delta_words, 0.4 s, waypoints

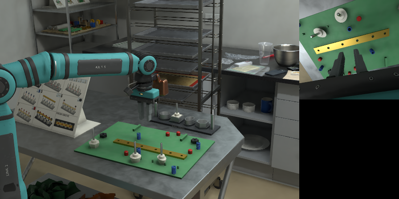R -37 638 1526, 0 100 1, -85 0 53, 24. Camera 799, -1 35 94, 100 3 0

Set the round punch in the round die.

R left 42 down 21 near 84 tipnear 1 cw 1
